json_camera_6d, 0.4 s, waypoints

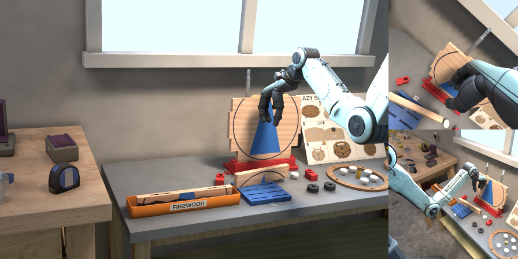R 275 -36 1490, -5 97 26, -45 -25 86, 34, tips 19 30 149, 31 82 150, 8 82 150, -13 49 80. Base. Camera 638, 6 -95 -31
{"arm": {"position": [0.275, -0.036, 1.490], "rotation": [-0.893, 0.075, -0.445, -0.448, -0.250, 0.858], "gripper": 0.034, "thumb": [0.019, 0.030, 0.149], "index": [0.031, 0.082, 0.150], "middle": [0.008, 0.082, 0.150], "ring": [-0.013, 0.049, 0.080]}, "base": [0.000, 0.000, 0.000]}

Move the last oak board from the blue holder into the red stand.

{"arm": {"position": [0.247, 0.119, 1.473], "rotation": [-0.861, 0.104, -0.499, -0.505, -0.294, 0.811], "gripper": 0.034, "thumb": [0.019, 0.030, 0.149], "index": [0.031, 0.082, 0.150], "middle": [0.008, 0.083, 0.150], "ring": [-0.013, 0.048, 0.079]}, "base": [0.000, 0.000, 0.000]}
